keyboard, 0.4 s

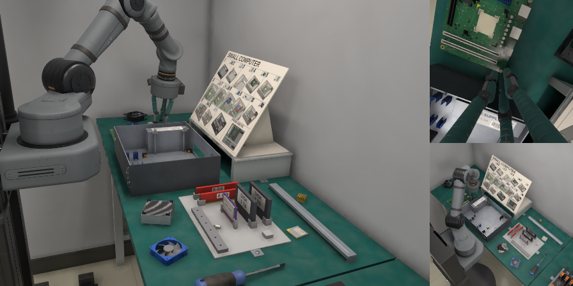R -187 433 1279, -13 99 8, 7 -7 99, 16. Base. Camera 491, 2 35 94, 100 -5 0

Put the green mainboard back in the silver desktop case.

> a32 r17 w27 k4 e27 l1 z14
